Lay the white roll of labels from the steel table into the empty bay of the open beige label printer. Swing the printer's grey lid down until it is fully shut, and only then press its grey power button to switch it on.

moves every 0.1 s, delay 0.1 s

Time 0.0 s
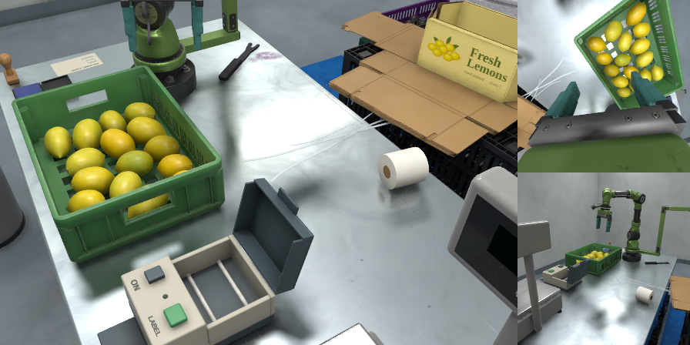C542 R461600439495599491401494484094e455546521

hold
R506503500500497499500
R514507499500492498500
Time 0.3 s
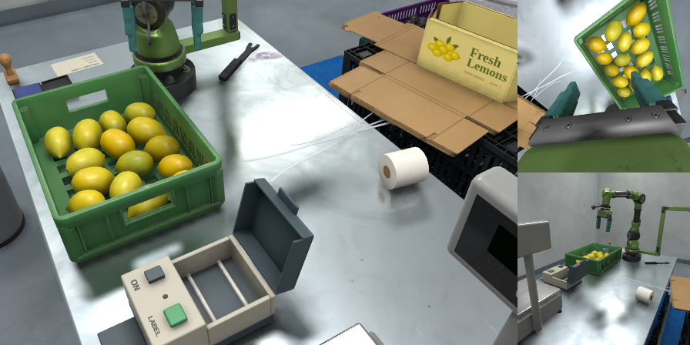C542 R461600439495599491402494484094e455546521

R526512499500486498500
R537517498499479497500
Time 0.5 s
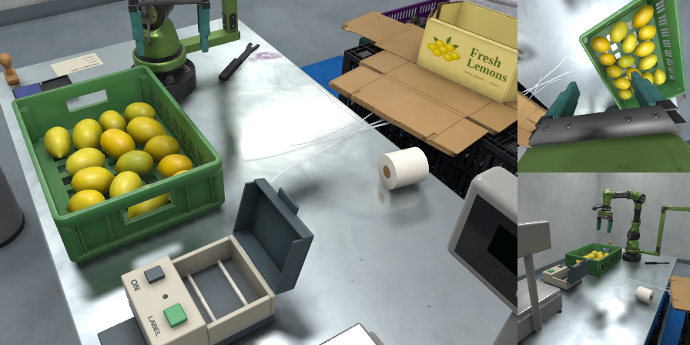C542 R465602439498600490403495476094e455546521

R548522498498474496500
R554526498497470495500
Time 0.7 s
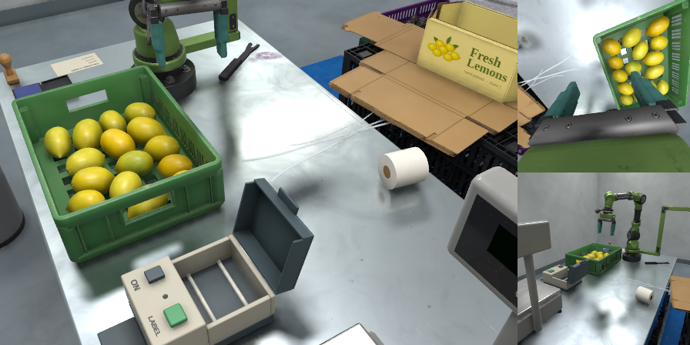C542 R474606438502599490409497460094e457547521

R558527499497468495500
R559527500496469495500
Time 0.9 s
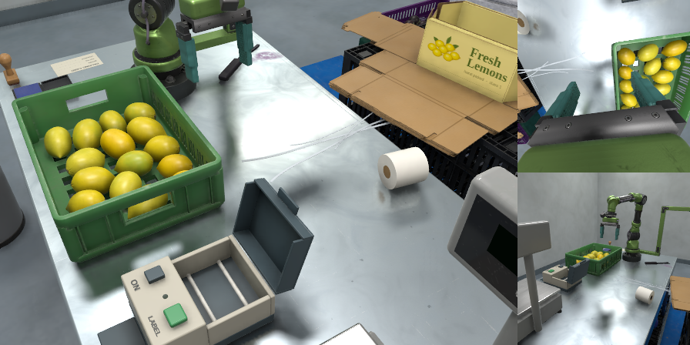C542 R486612438508599489420499440094e460548520

R560528501495470494500
R560528502494470493500
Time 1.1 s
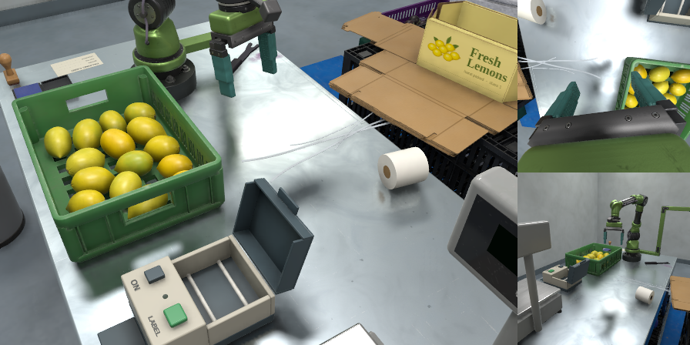C542 R499618438514598488436500423094e465550518

R559528502492470493500
R559528501491470493500
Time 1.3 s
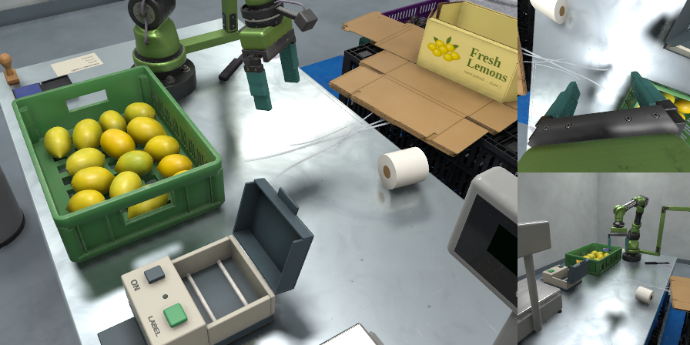C542 R512624439521597488455499411094e469552516

R559529501491470493500
R559529501490470493500
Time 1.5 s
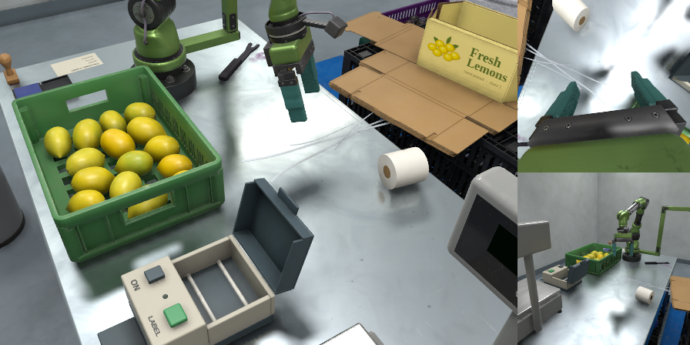C542 R524630439528595487475495403094e473554514

R559528502488471493500
R559528503486472492500
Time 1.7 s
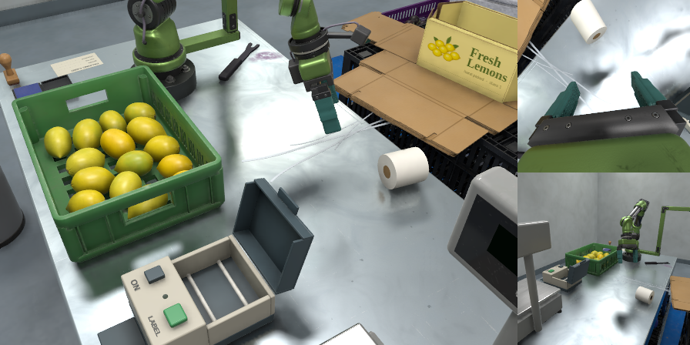C542 R537636440535593488497488401094e477558511

R554528503487475492500
R548526502488479493500
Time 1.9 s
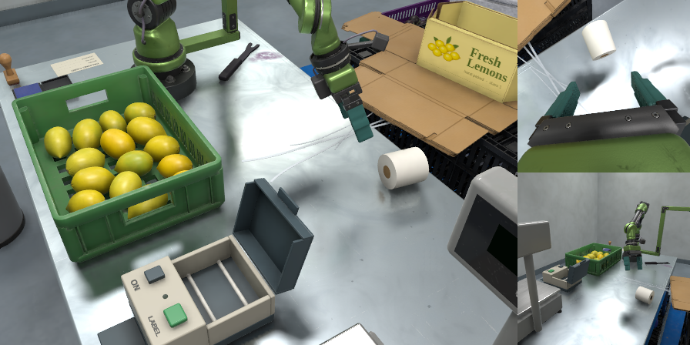C542 R549643440543589487516478404094e482562508

R537522501491486495500
R525517499495492496500
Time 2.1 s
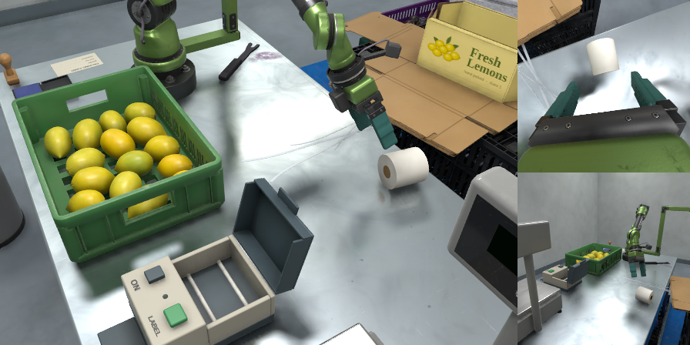C542 R559648441549586486528470409094e485566505

R513511499497496498500
R505504499
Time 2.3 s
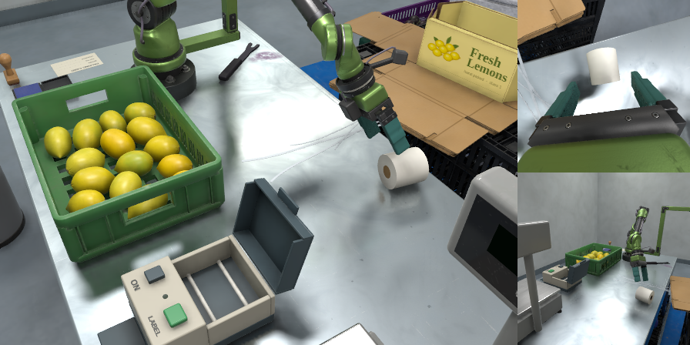C542 R563652441551585486531467411094e488569502

hold
hold
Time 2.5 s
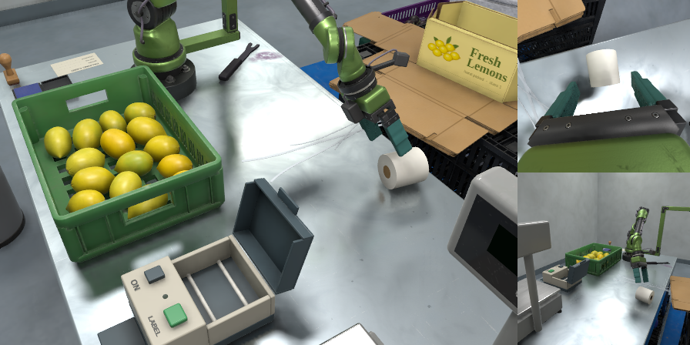C542 R564652441551585486532466412094e488570502

R500501499
R505508499
R512515498
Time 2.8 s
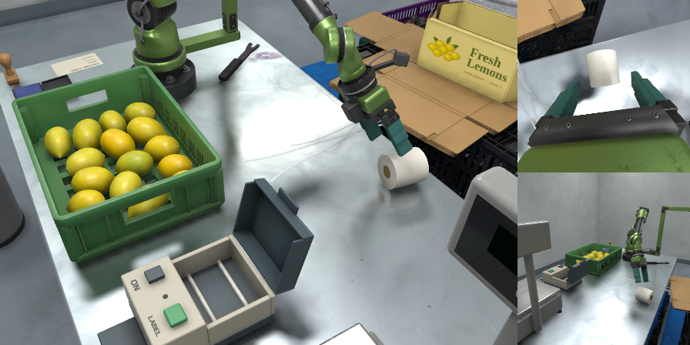C542 R564652441551585486532466412094e488570502

R516523497
R517527496
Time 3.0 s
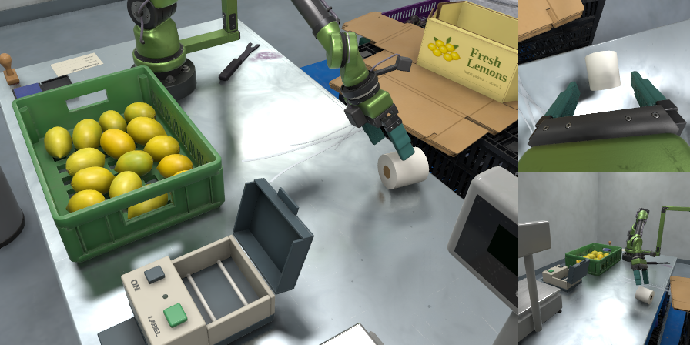C542 R566655440551585486532466412094e490573501

R515524496
R511517497
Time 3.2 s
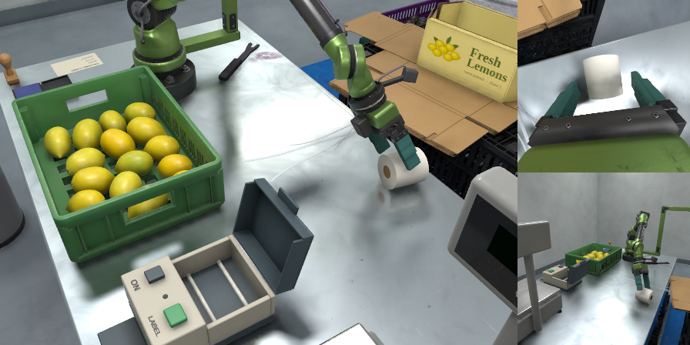C542 R570661439551585486532466412094e493578499

R506509498500500499500
hold
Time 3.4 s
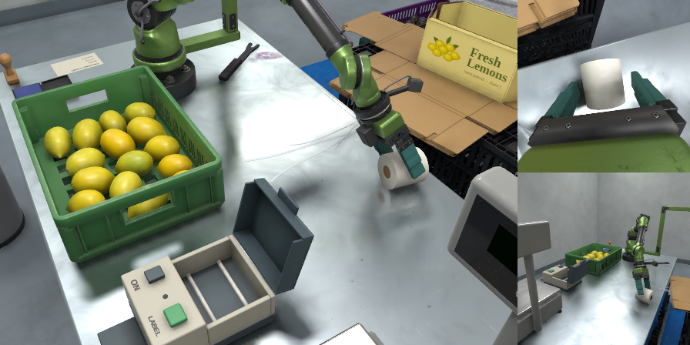C542 R572665439551585486532466412094e495582498

hold
R499499500500500500460
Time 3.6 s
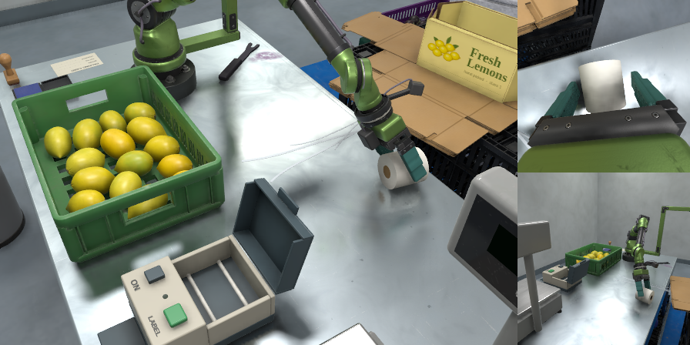C542 R573666438552584486532466412094e496583497

R500500500500500500460
R500500500500500500460
R500500500500500500460
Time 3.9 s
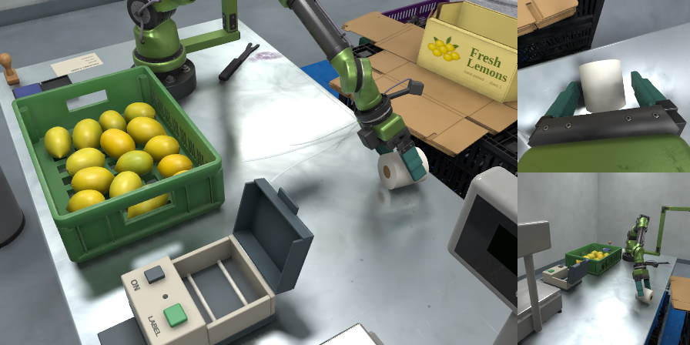C542 R573666438552584486532466412093e495583497

R500500500500500500460
R500500500500500500490
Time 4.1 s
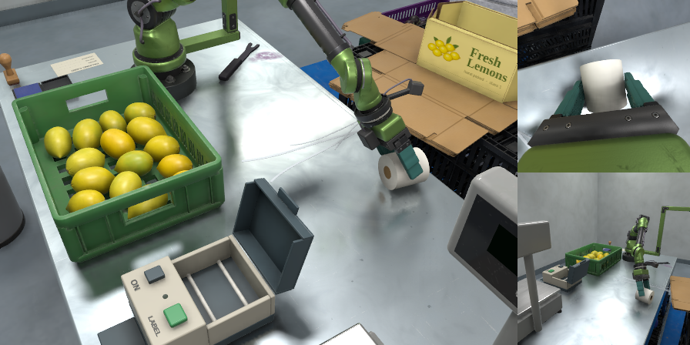C542 R573666439552584486532466412071e495583497

R500500500500500500490
R500500500500500500490
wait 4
R498489499
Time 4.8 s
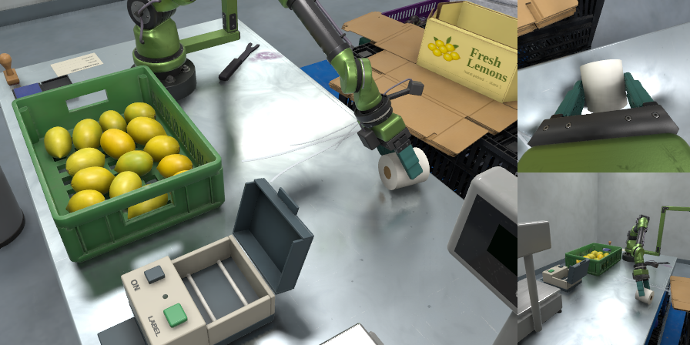C542 R573666438552584486532466412071e495583497

R495477496501502500500
R484469488504507500500
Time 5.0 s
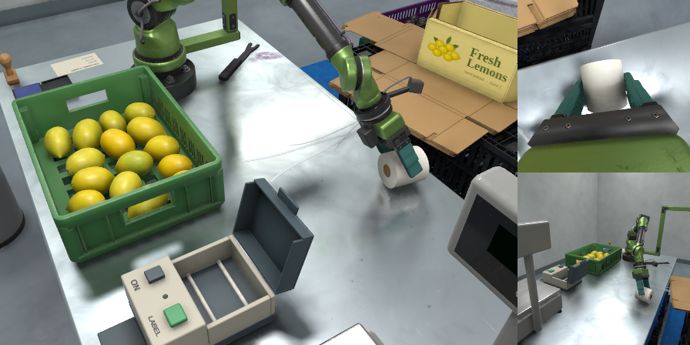C542 R572663438552584486531466411071e495582497

R472467479506512499500
R462466471507516499500
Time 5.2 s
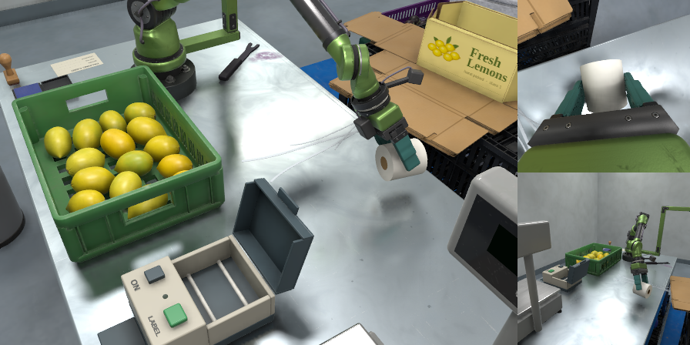C542 R568657435551585486525469408071e493579498

R460466469507517498500
R459467468507516498500
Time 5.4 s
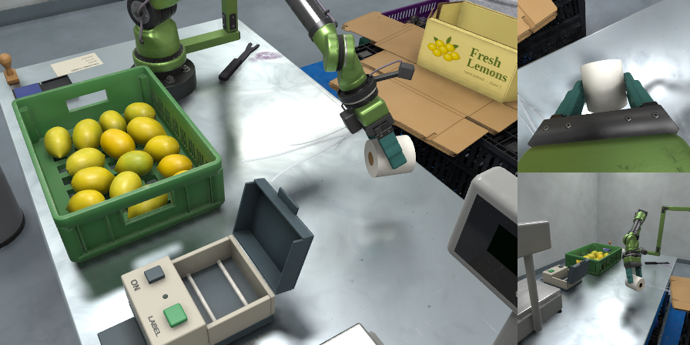C542 R560649429550585484513474404071e489574497

R459466467506516498500
R460466467504516498500
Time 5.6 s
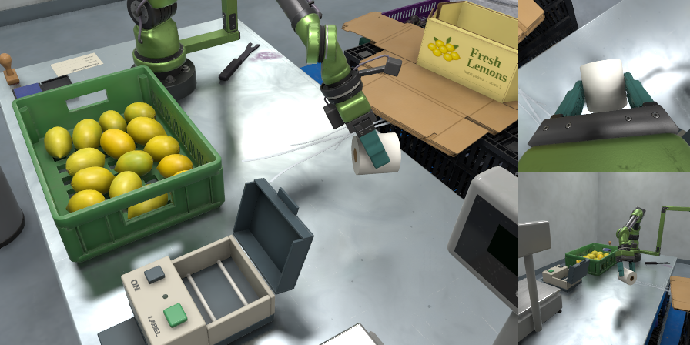C542 R551642422549585482502479402071e485571496

R460465468503515497500
R459466467503515497500
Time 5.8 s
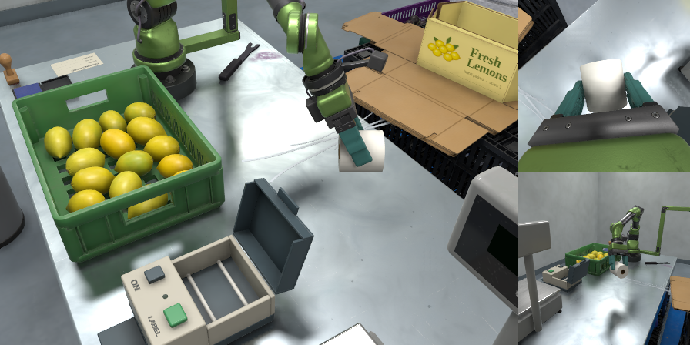C542 R542635415548585479490482402071e482569495

R458467467502515498500
R458469467501515498500
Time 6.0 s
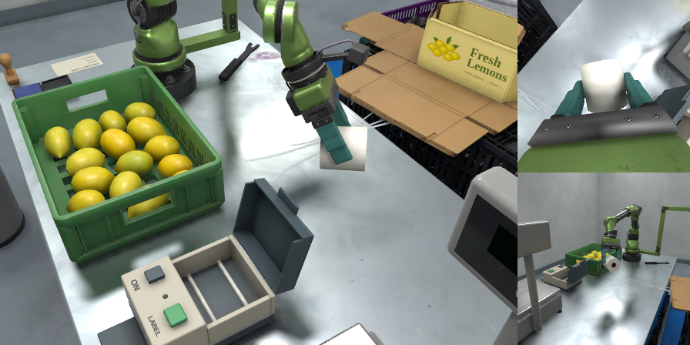C542 R533628407547585475478484404071e478567493

R457470466501515498500
R455473465501516499500
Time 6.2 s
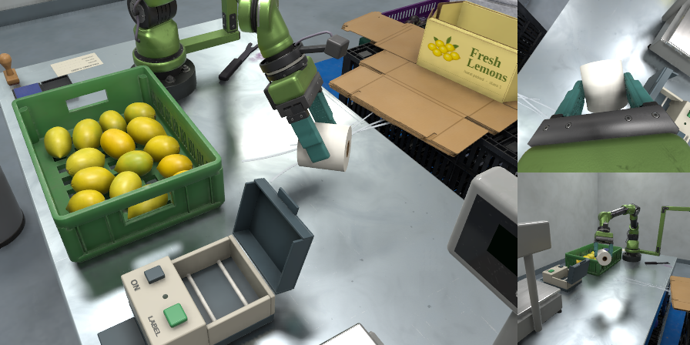C542 R524621400546584471467486407071e475566492

R454477464501518499500
R453484462501519499500
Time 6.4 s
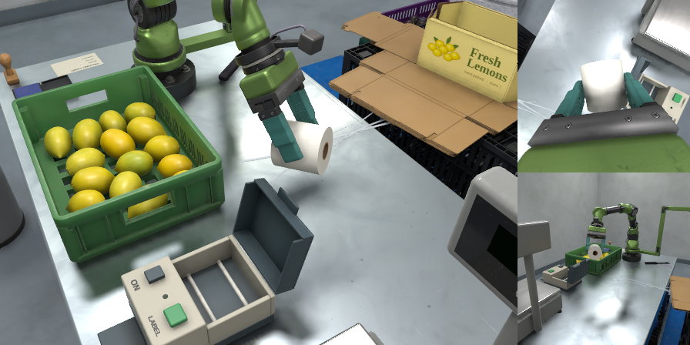C542 R514615393542584466456487411071e473567488

R453493461502520499500
R456508462503521499500
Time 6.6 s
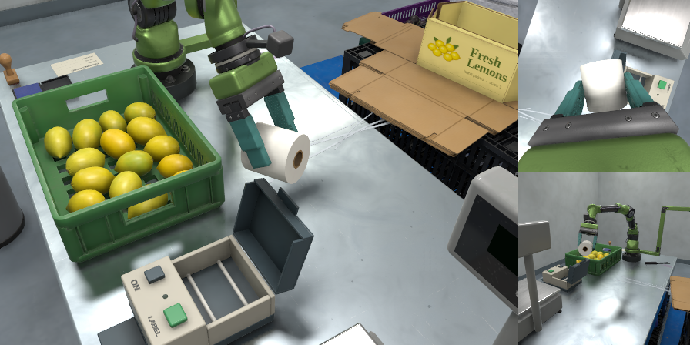C542 R504613384538584462443488418071e470568484

R460522464504521499500
R467537469505519499500
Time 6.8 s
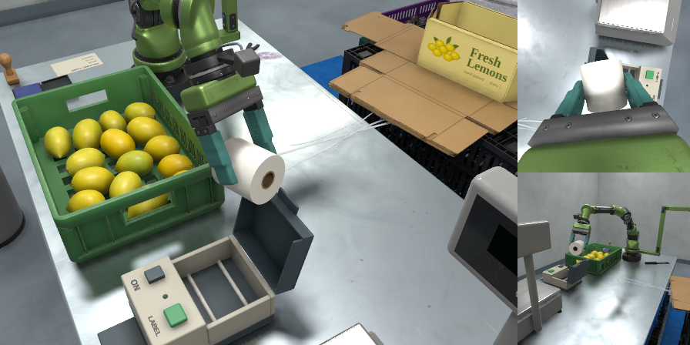C542 R495615376532585459431491428071e468573478

R474547474506517499500
R483551482506514499500
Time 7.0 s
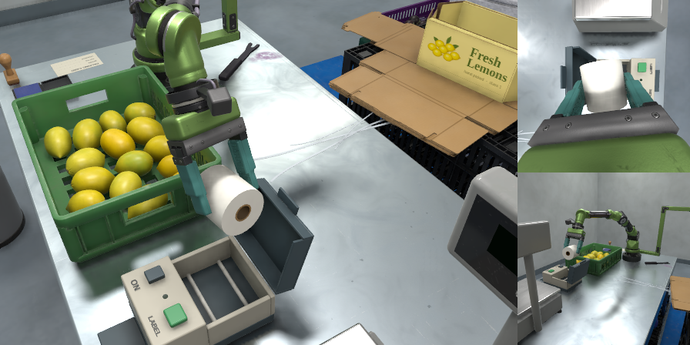C542 R488624370527587459422495438071e466579472

R490548489506510499500
R496537494504506499500
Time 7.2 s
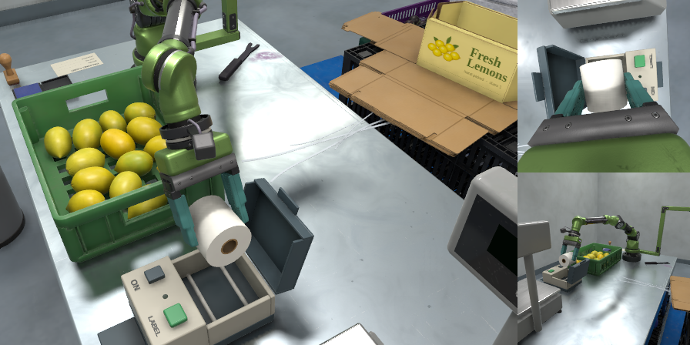C542 R484638366523589461415499447071e465589466

R498525497502504500500
R500512499
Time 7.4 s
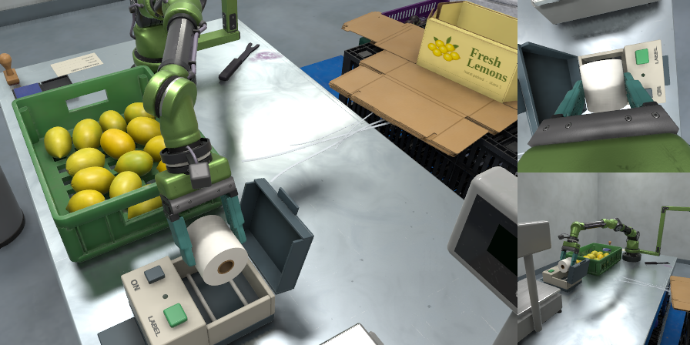C542 R484643365523590462414500449071e465591465

hold
hold
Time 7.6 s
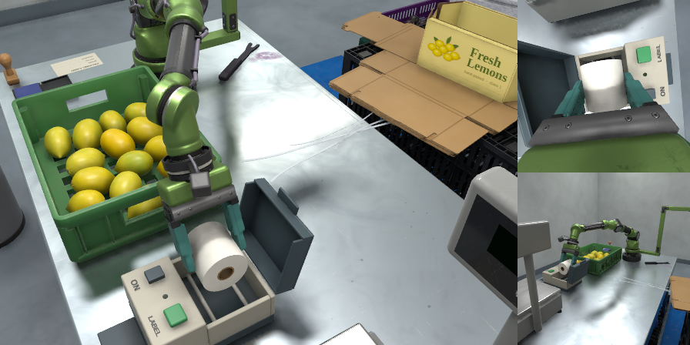C542 R484645365522590462413500450071e465592464

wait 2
R501508501
R502516501e507505501
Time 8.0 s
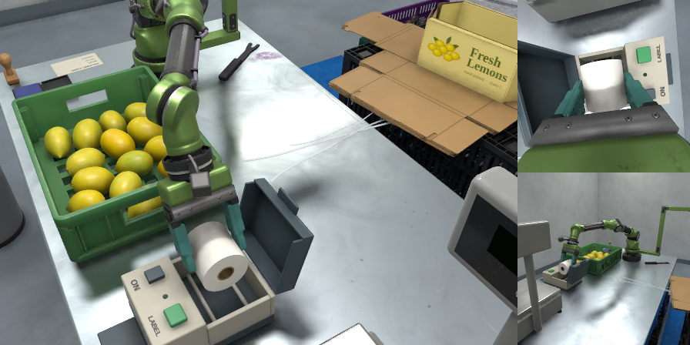C542 R484645365522590462413500450071e465592464

R503519500
R502517499
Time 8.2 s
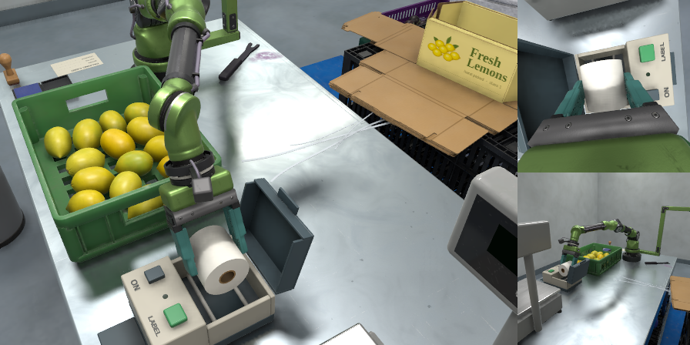C542 R484648365522590462413500450071e467593465

R501516499
R501514498
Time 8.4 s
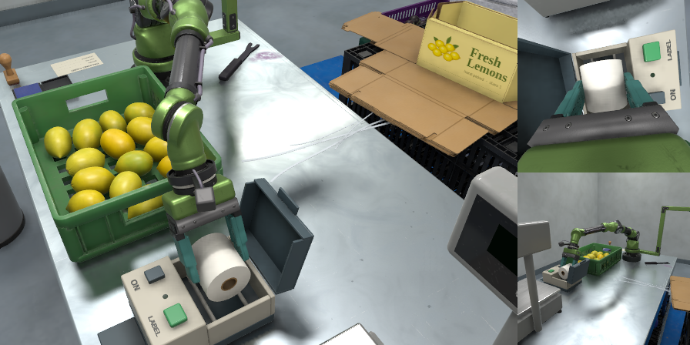C542 R485652365522590462413500450071e467595464

R500512498
R501511499
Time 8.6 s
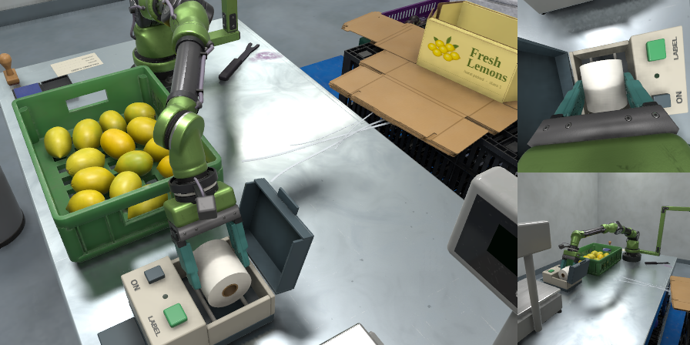C542 R485656365522590462413500450071e467597464

R501509499
R501508499500500500510
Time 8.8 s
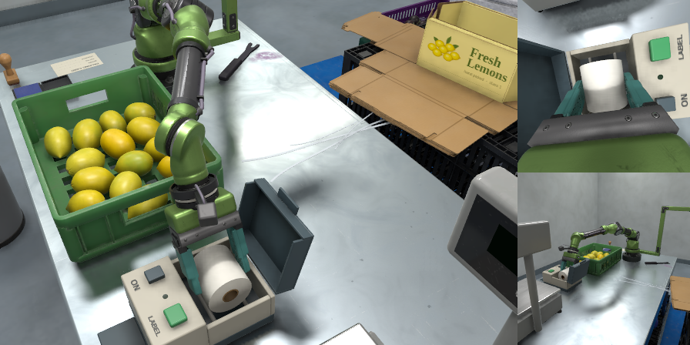C542 R485658364522590462413500450071e467598463

R500504499500500500505
hold
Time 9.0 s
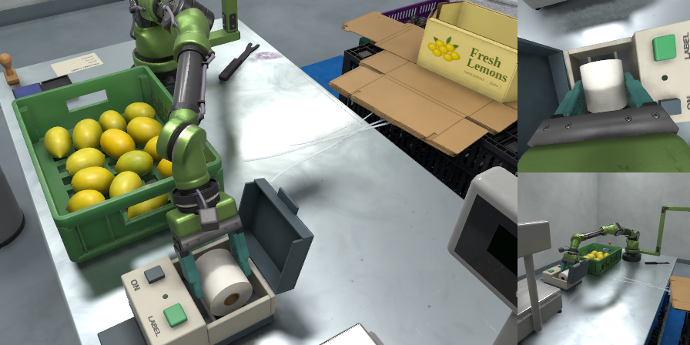C542 R485660364522590462413500450071e467599463

hold
hold
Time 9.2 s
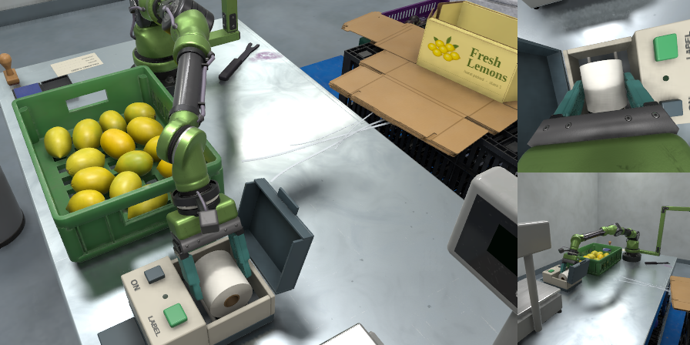C542 R485660364522590462413500450079e467599463

hold
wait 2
R499489502
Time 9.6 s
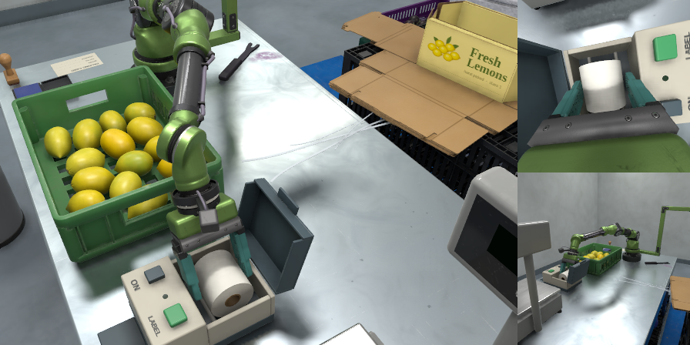C542 R485660364522590462413500450076e467599463

R498476503500500500495
R498464504
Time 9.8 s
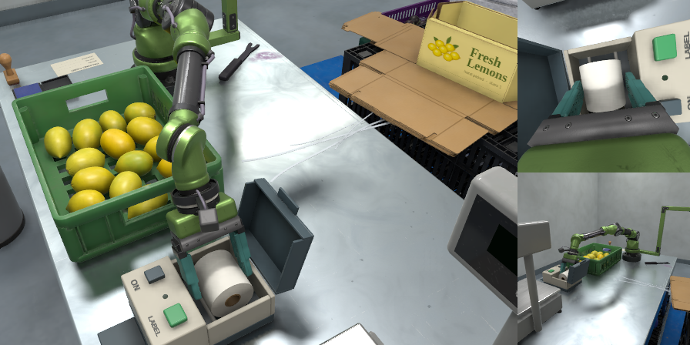C542 R485659364522590462413500450076e467598463

R499458505500500500477
R506452506498499500500
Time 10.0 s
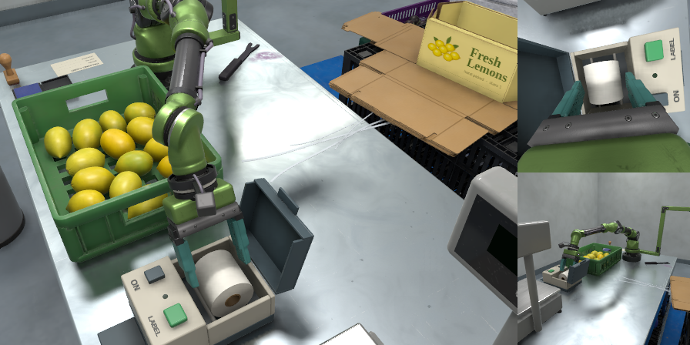C542 R485651365522590462413500450076e467594464

R514450507496498500472
R521452509494497500500
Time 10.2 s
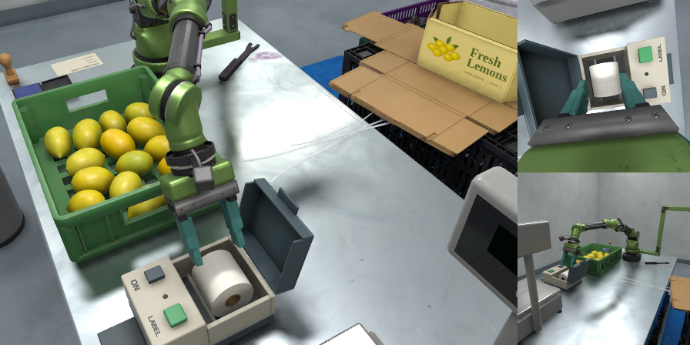C542 R486641366522589461414499449053e467590466

R527456512493497500481
R534462516493497500500
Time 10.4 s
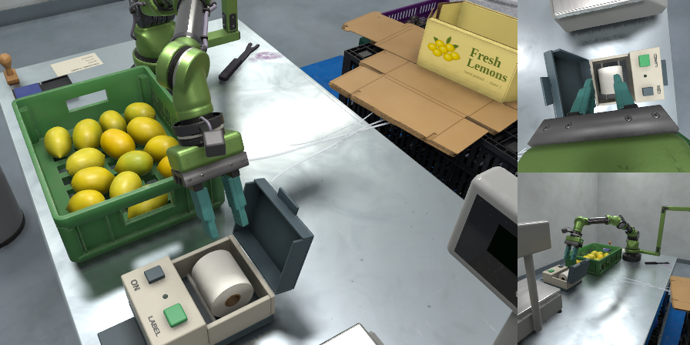C542 R490630368523587457415497448036e469585470

R539470519492496500478
R542483523491494501500
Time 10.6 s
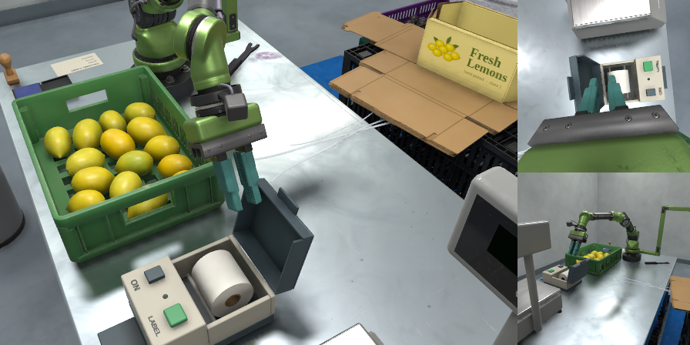C542 R497622372524585453416494446019e472580475

R544496526491492502500
R539511526492491503500
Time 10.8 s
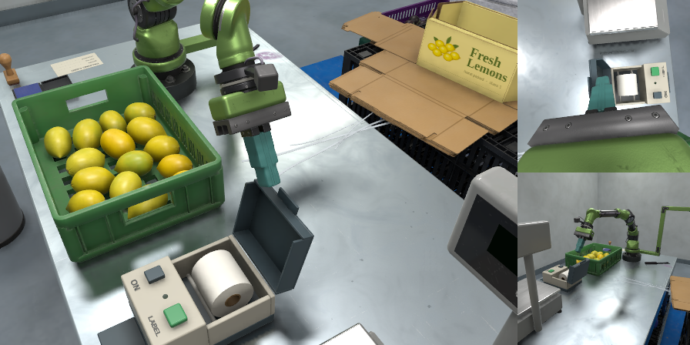C542 R506617376526582449418490443000e477575482

R531523522493491504500e518494525
R516532512494492505500
